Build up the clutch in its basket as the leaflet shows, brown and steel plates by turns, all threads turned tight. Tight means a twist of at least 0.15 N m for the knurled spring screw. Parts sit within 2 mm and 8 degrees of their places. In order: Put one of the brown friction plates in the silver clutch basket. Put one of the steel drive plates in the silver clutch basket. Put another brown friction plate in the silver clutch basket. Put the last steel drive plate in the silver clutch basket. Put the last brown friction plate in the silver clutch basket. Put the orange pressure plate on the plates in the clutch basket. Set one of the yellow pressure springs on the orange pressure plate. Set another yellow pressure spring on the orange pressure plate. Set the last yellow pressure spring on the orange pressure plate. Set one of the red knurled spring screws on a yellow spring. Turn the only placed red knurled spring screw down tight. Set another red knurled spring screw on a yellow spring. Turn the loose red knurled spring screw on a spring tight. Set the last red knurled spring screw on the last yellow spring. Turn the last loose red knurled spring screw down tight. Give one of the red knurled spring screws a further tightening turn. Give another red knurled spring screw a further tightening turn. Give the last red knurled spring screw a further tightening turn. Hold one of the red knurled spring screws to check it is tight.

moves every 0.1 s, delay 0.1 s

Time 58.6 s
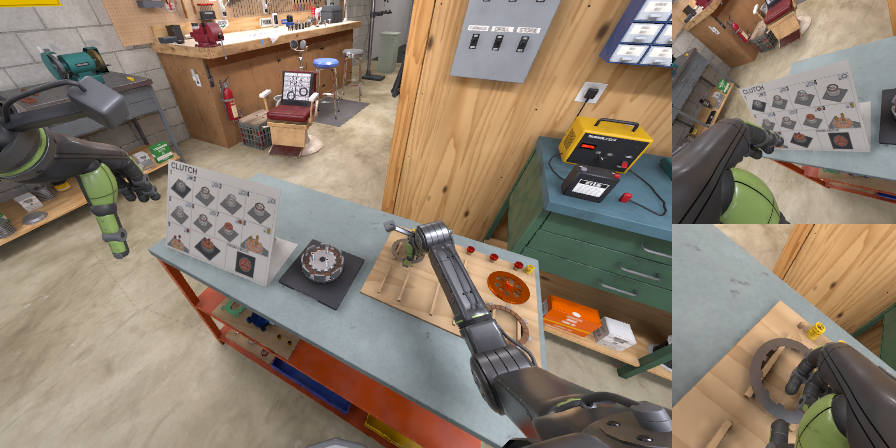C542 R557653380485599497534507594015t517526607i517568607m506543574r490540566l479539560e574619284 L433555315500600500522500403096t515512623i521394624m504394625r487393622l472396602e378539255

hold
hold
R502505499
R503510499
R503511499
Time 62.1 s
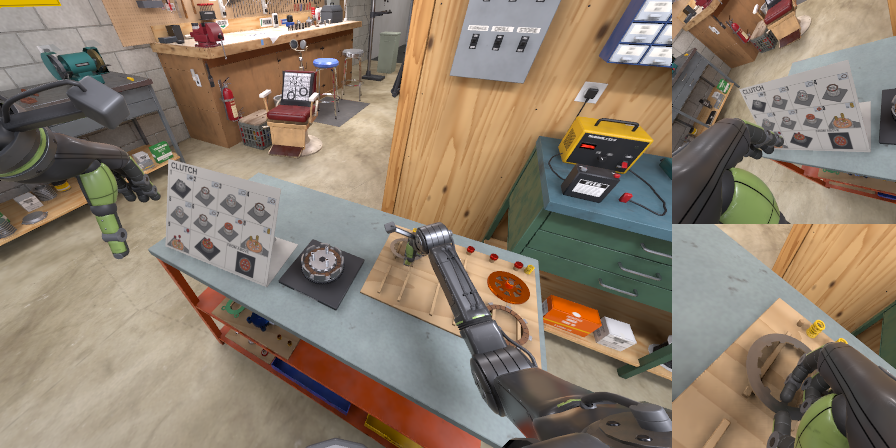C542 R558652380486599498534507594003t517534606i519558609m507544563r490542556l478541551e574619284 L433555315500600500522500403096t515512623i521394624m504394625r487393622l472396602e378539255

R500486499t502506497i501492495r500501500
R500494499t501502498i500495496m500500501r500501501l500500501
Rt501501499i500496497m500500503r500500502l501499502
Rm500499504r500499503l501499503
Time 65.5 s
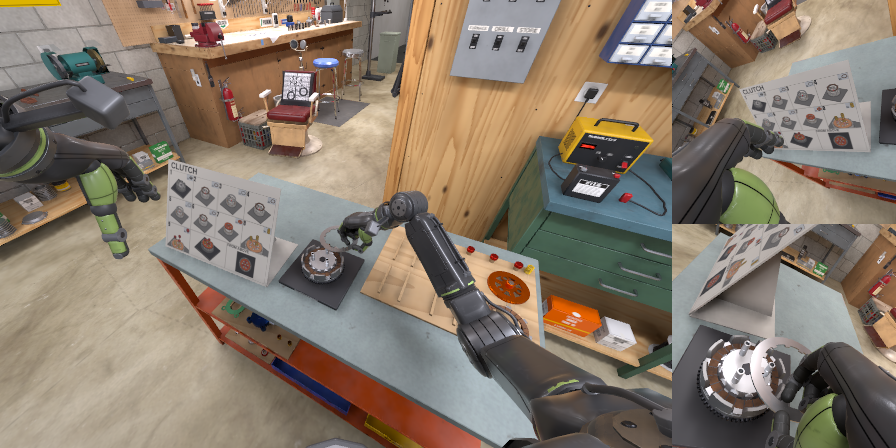C542 R511629369486599492424494564003t518534606i518559608m507544568r490541561l478540555e569612296 L433555315500600500522500403096t515512623i521394624m504394625r487393622l472396602e378539255

R481505495502486502500
R489508496502489501500
R496508498501492501500t499500500i501495497
R500504499
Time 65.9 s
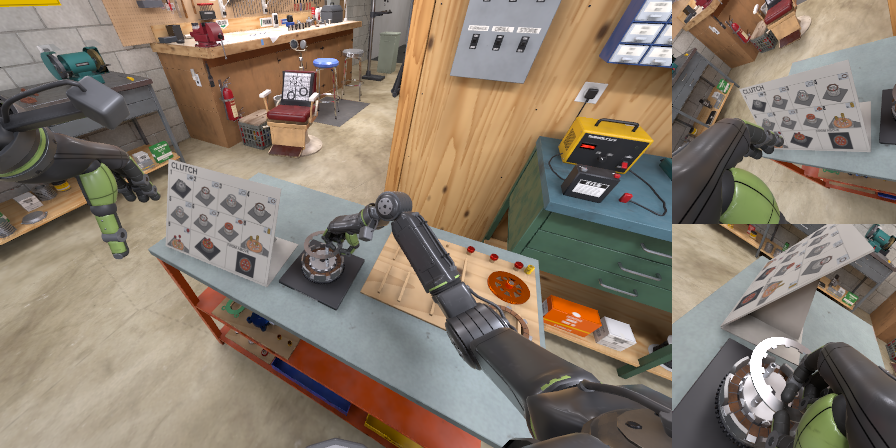C542 R503631367486599492412491547003t518534606i518559608m507544568r490541561l478540555e565610299 L433555315500600500522500403096t515512623i521394624m504394625r487393622l472396602e378539255

R501501499
hold
hold
R500507499500501498500
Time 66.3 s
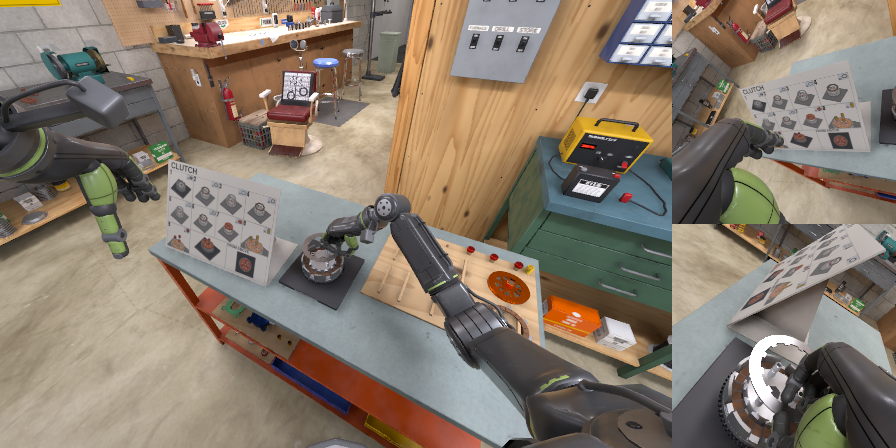C542 R502633367486599491411491544003t518533606i519558608m507544568r490541561l478540555e565610299 L433555315500600500522500403096t515512623i521394624m504394625r487393622l472396602e378539255

R500515498499502497500
R500518498
R500517499500501499500
R501516499
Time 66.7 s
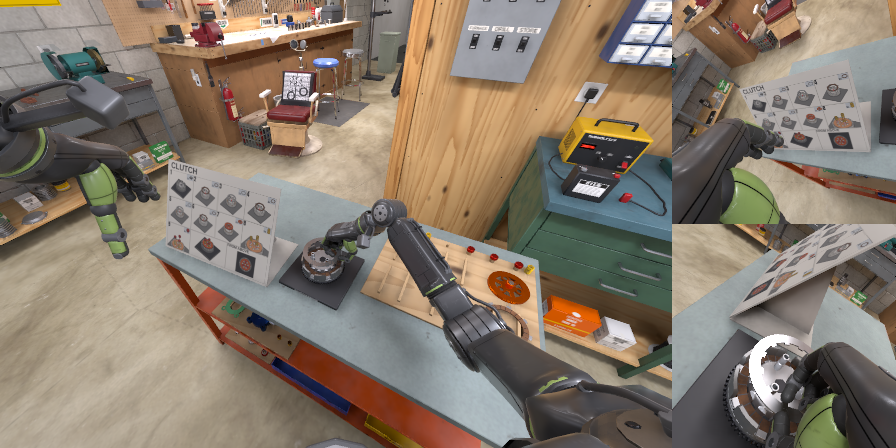C542 R502638367488599491411494546003t518533606i519558608m507544568r490541561l478540555e564611298 L433555315500600500522500403096t515512623i521394624m504394625r487393622l472396602e378539255

R501514499
R501510499
R500506499
R500502499
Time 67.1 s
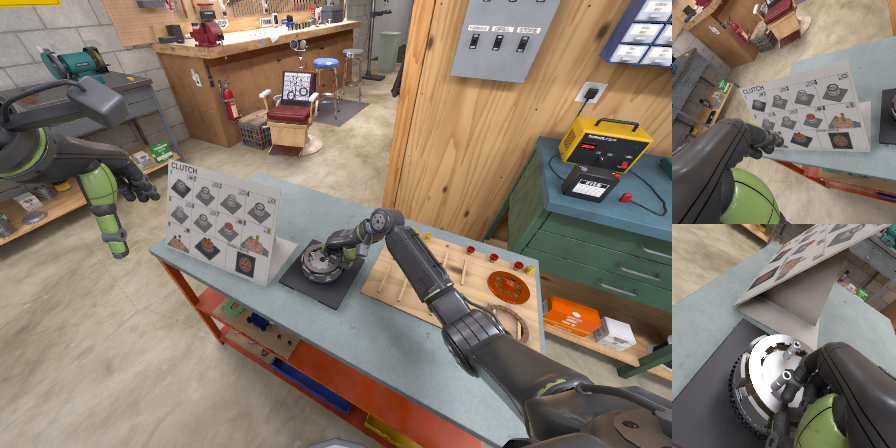C542 R502645367489599491411494546003t518533606i519558608m507544568r490541561l478540555e564613296 L433555315500600500522500403096t515512623i521394624m504394625r487393622l472396602e378539255

hold
R501499499
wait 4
R501498499
hold
hold
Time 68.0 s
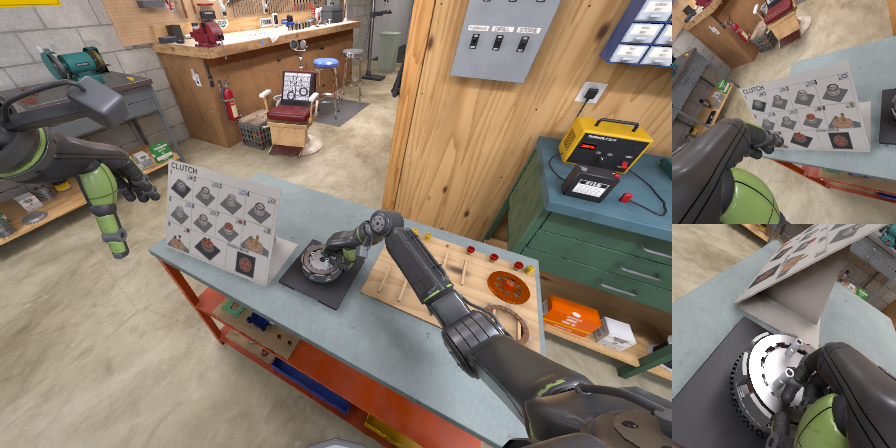C542 R502645367489599491411494546003t518533606i519558608m507544568r490541561l478540555e564613296 L433555315500600500522500403096t515512623i521394624m504394625r487393622l472396602e378539255

hold
Ri500497499
Ri500499500
Rt500498500i500502500
Rt500495501i500504499
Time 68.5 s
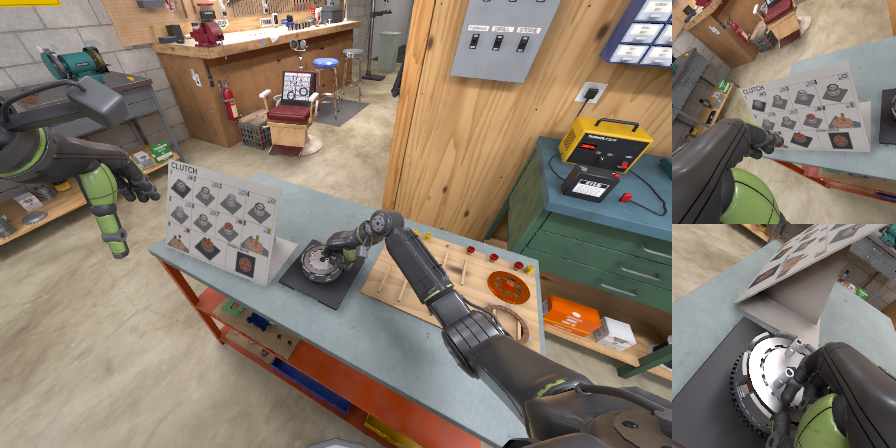C542 R502645367489599491411494546003t518533606i518558609m507544568r490541561l478540555e564613296 L433555315500600500522500403096t515512623i521394624m504394625r487393622l472396602e378539255

Rt499491501i499511499m500500501r500500501l500500501
Rt500494500i499511499m500500503r500499503l501499502
Ri499507499m500500504l501499504
Ri500501500m500500504r500499503l501499503
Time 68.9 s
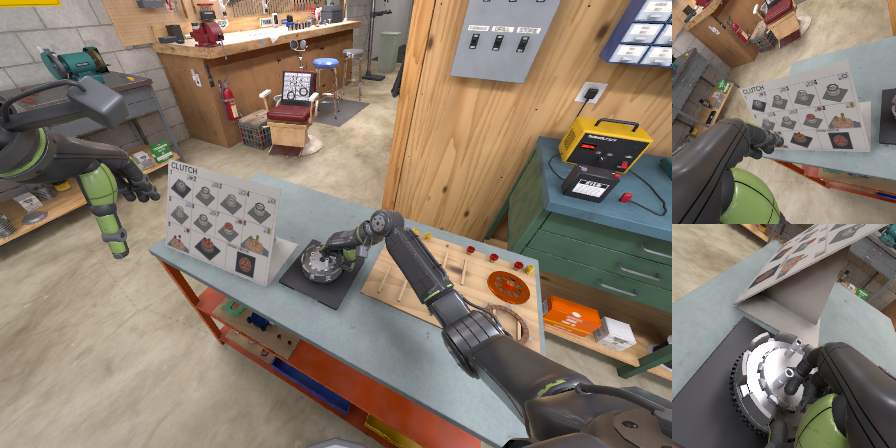C542 R502645367489599491411494546016t517525607i518569608m507544570r490541563l478539556e564613296 L433555315500600500522500403096t515512623i521394624m504394625r487393622l472396602e378539255

R501492499r500500502
R501480499r500500502l500500501
R501470500t499501500m500500501
R501467500
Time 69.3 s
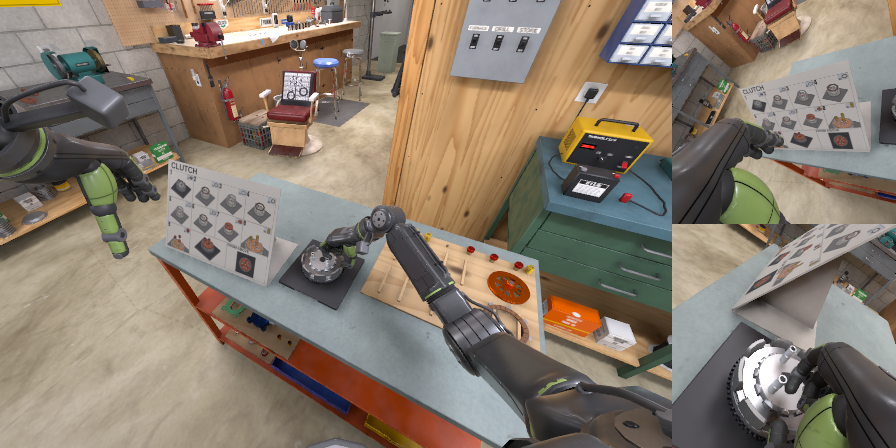C542 R502640367489599491411494546016t518525606i518569608m507544573r490540565l479539559e564612297 L433555315500600500522500403096t515512623i521394624m504394625r487393622l472396602e378539255

R501474500
R500487500
R500496499
hold
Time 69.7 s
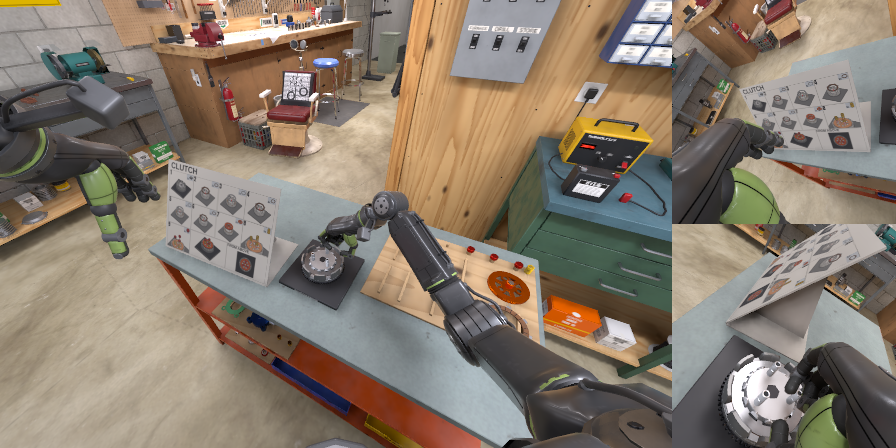C542 R502632367489599491411494546015t517526606i518569608m507544574r490540566l479539559e565610300 L433555315500600500522500403096t515512623i521394624m504394625r487393622l472396602e378539255

R501499499
R507500496500503500500t500499500i499500500
R519501490499508500500
R531503485499513500500
R539504481499517500500e526517470
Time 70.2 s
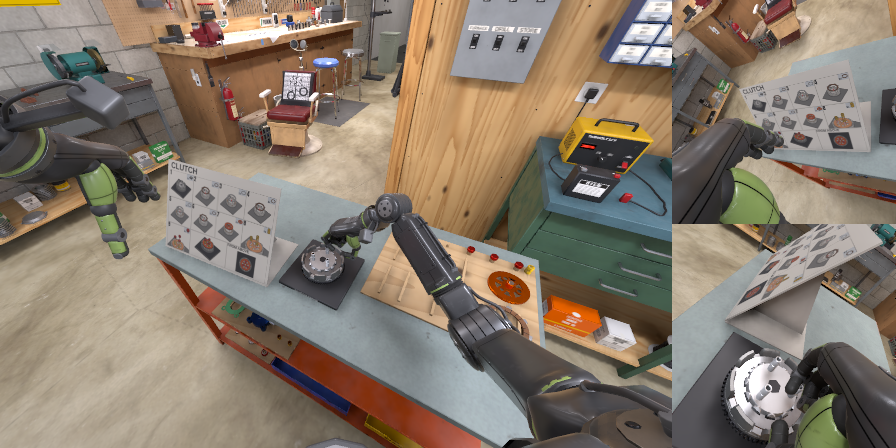C542 R506632365488599491414495551016t517526606i517569608m507544574r490540566l479539559e568611297 L433555315500600500522500403096t515512623i521394624m504394625r487393622l472396602e378539255

R542504479499518500500
R542504479499519499500
R542504479499519499500
R542504479499518500500
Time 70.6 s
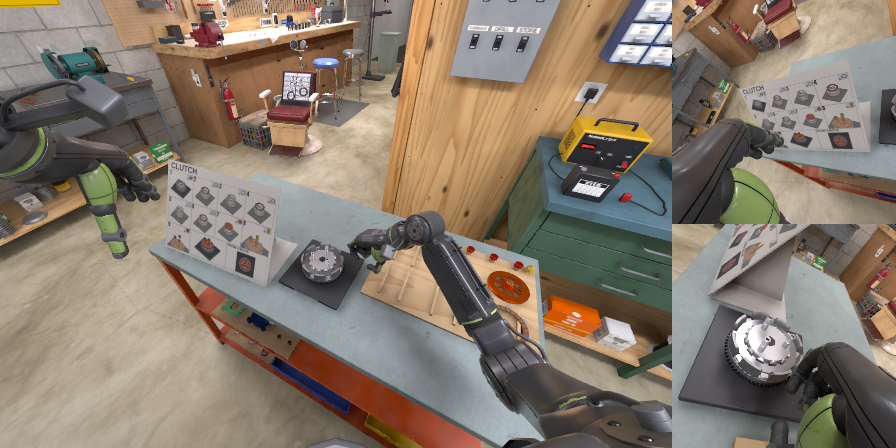C542 R522634357487599493430496571016t517525606i517569608m507544574r490540566l479539559e580618283 L433555315500600500522500403096t515512623i521394624m504394625r487393622l472396602e378539255

R542504479499518499500
R541504479498519499500
R541504478498519499500
R542505478499518499500e511503462
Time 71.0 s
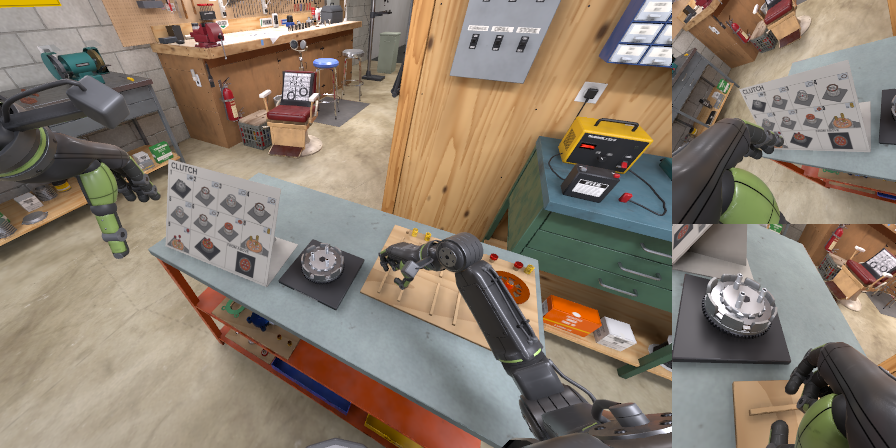C542 R540636348485599495453497588016t517525606i517569608m507544574r490540566l479539559e590620267 L433555315500600500522500403096t515512623i521394624m504394625r487393622l472396602e378539255

R542505478499518499500
R541505478498519499500
R541504478498519499500
R541504478499518499500
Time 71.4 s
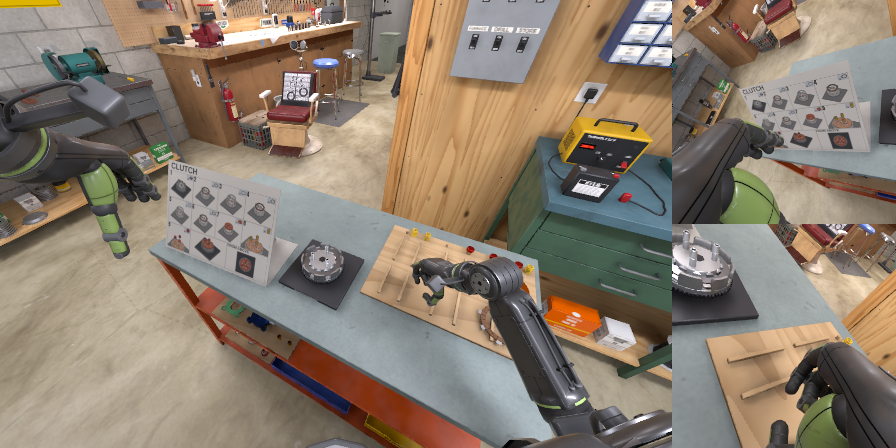C542 R557639340485599498479499598016t517525606i517569608m507544574r490540566l479539559e594621251 L433555316500600500522500403096t515512623i521394624m504394625r487393622l472396602e378539255

R541504478499518499500
R541505478499519499500
R541505478498519499500
R541504478498519499500
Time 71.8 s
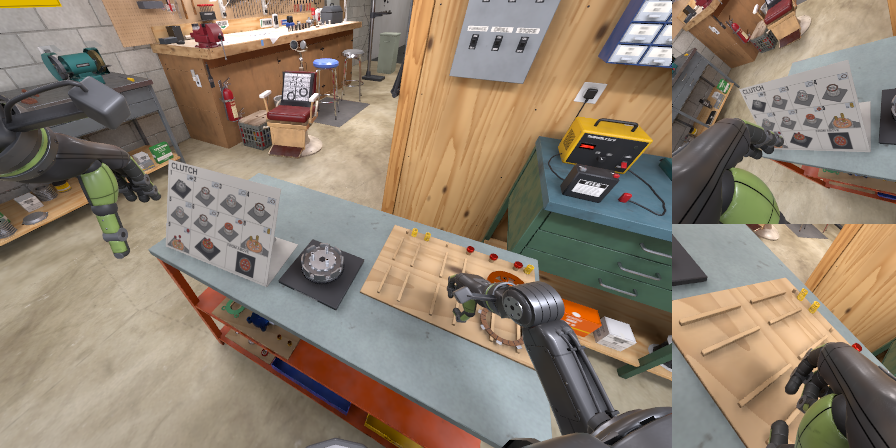C542 R575641331485599501507500600016t517525606i517569608m507544574r490540566l479539559e595621236 L433555316500600500522500403096t515512623i521394624m504394625r487393622l472396602e377539255

R541504478499518499500
R540504478499518499500
R537507479499519499500
R533512481499519499500
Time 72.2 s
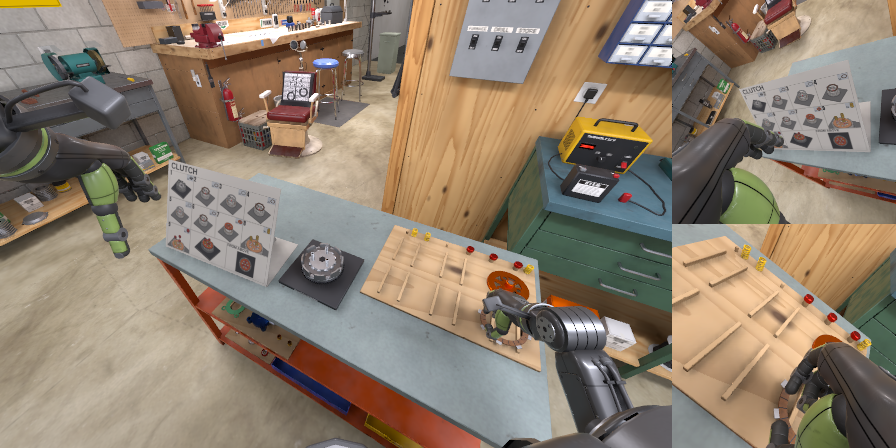C542 R592643323486599503534502594016t517525606i517569608m507544574r490540566l479539559e592620225 L433555316500600500522500403096t515512623i521394624m504394625r487393622l472396602e377539255

R524516486498517499500
R513519492498513499500
R504516496499509499500
R500508499
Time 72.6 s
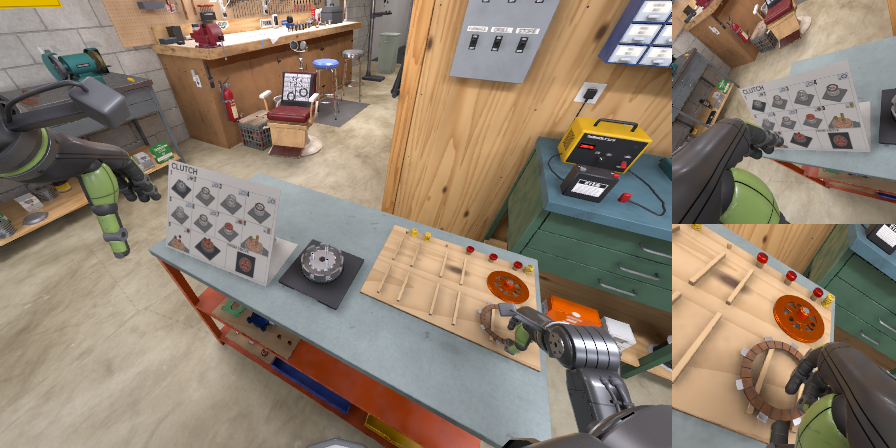C542 R603650317487599504556504583016t517525606i517569608m507544574r490540566l479539559e586621221 L433555316500600500522500403096t515512623i521394624m504394625r487393622l472396602e377539256

R500501500
hold
hold
R496506502 L500499499
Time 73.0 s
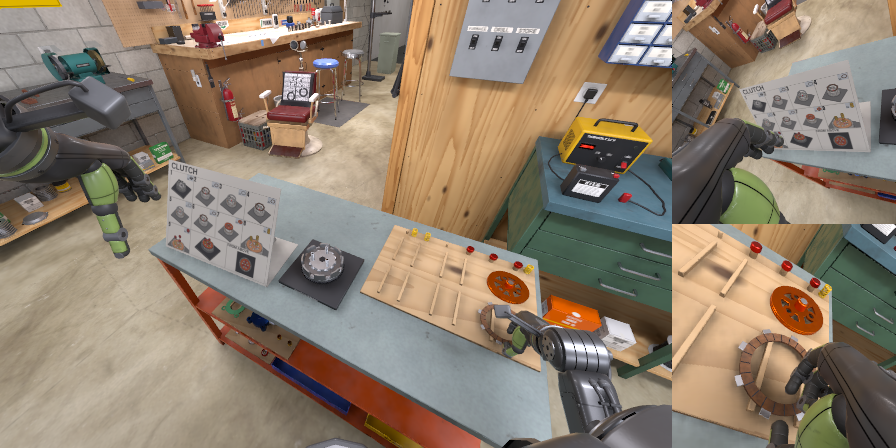C542 R603652317488599504559504581016t517525606i517569608m507544574r490540566l479539559e584622220 L433555316500600500522500403096t515512623i521394624m504394625r487393622l472396602e378539256

R493513503500499500500
R494515502
R498511501
R500506500
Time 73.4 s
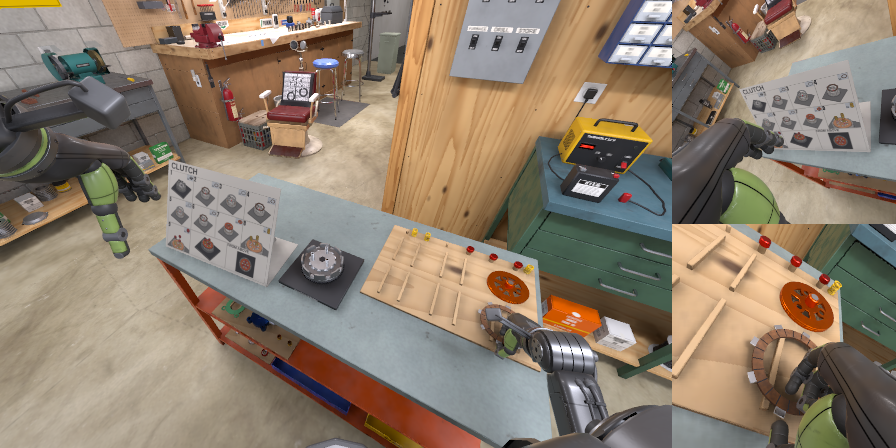C542 R601657318488599504558504581016t517525606i517569608m507544574r490540566l479539559e582623221 L433555316500600500522500403096t515512623i521394624m504394625r487393622l472396602e378539255

hold
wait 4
R499500499
hold
hold
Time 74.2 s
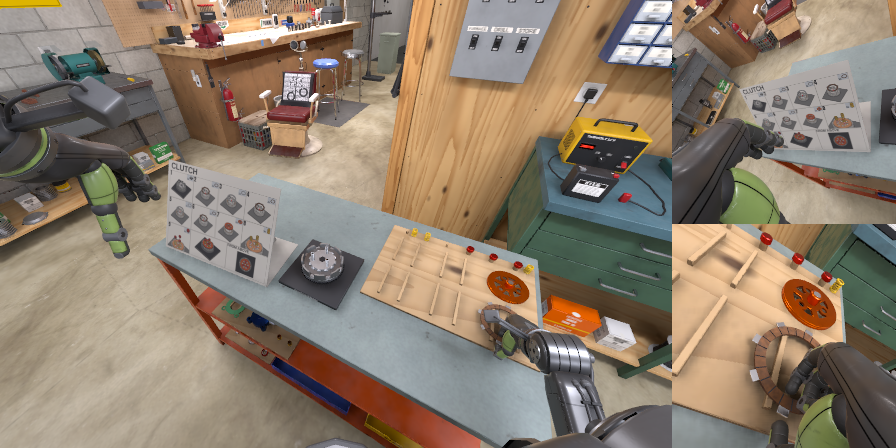C542 R601659318488599504558504581016t517525606i517569608m507544574r490540566l479539559e581623221 L433555316500600500522500403096t515512623i521394624m504394625r487393622l472396602e377539255

R500499500
hold
Rt501505500i501495500
hold
Ri501495500
Rt500502500i500495500
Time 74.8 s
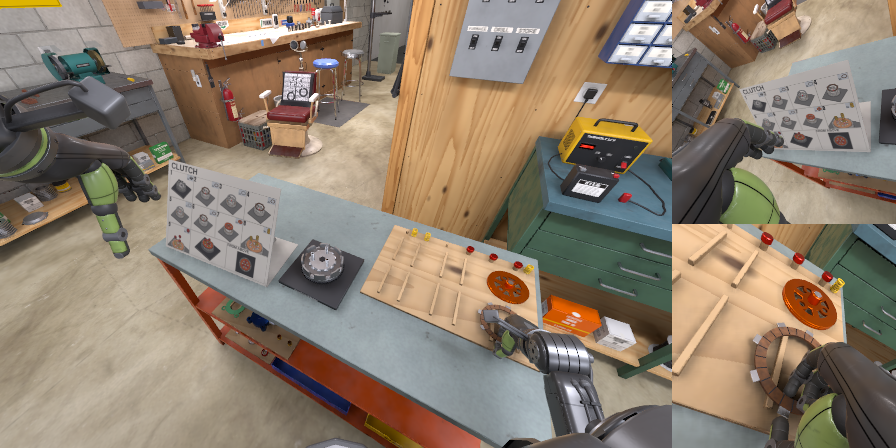C542 R601659318488599504558504581010t518529606i518565608m507544574r490540566l479539559e581623221 L433555316500600500522500403096t515512623i521394624m504394625r487393622l472396602e377539255

Rt500501500i500495500
Rt500501500i501495500
Rt500499499i500499499
Rt500502498i500498498m500500499r500500499
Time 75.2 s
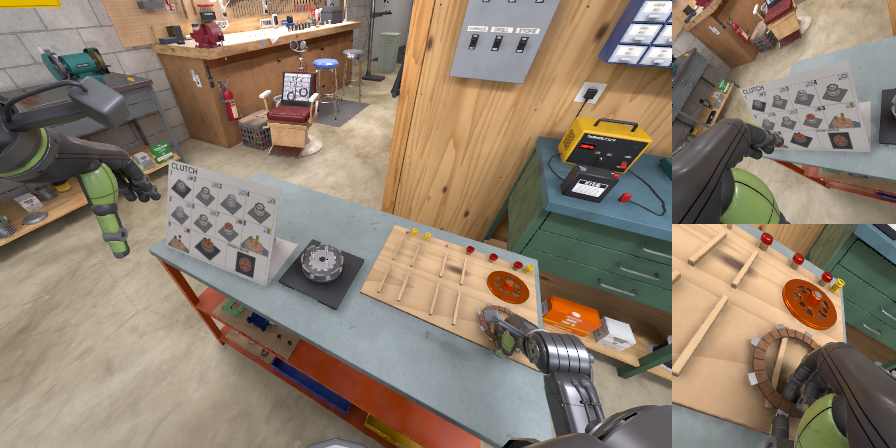C542 R601659318488599504558504581007t518530607i518560609m507544574r490540566l479539559e581623221 L433555316500600500522500403096t515512623i521394624m504394625r487393622l472396602e378539255

Rt500503498i500497498m500500497r500500497l501501498
Rt501504499i501496499
Rt500504499i501495498m500500497r500500497l501500497
Rt500504498i501494497m500500497r500500497l500500498
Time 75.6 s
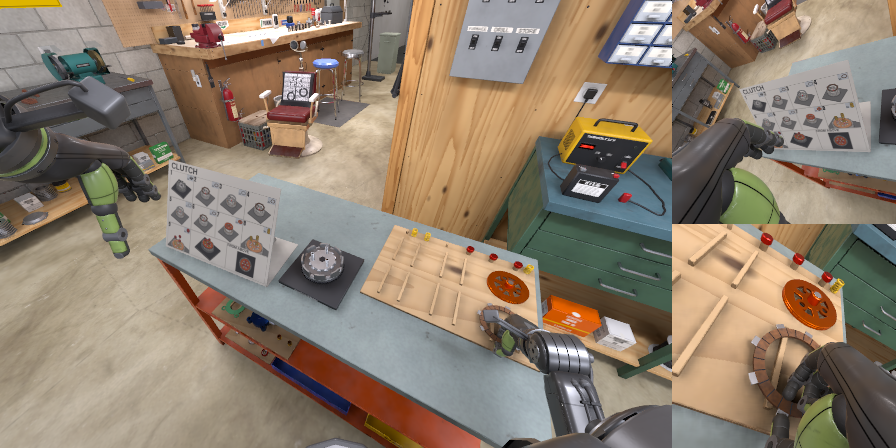C542 R601658318488599504558504581007t518531606i518561608m507544571r490540563l479539557e581623221 L433555316500600500522500403096t515512623i521394624m504394625r487393622l472396602e378539256

Rt500506498i501492497m500500497l500500498
Rt500506497m500500497r500500497l500500498
hold
R500498499m500500497r500501497l501501498
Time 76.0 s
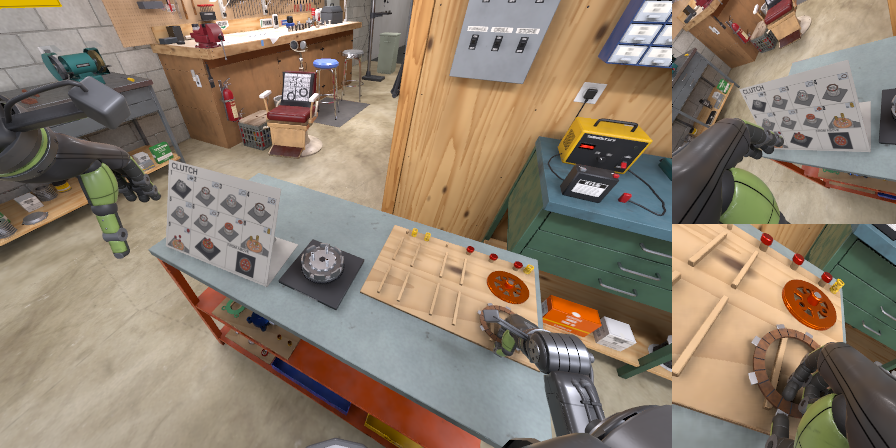C542 R601658318488599504558504581006t518531607i518561609m507544568r490540560l479539555e581623221 L433555316500600500522500403096t515512623i521394624m504394625r487393622l472396602e378539256

R500490500
R500480500m500500497r500501498l500501498
R500476500
R501477500
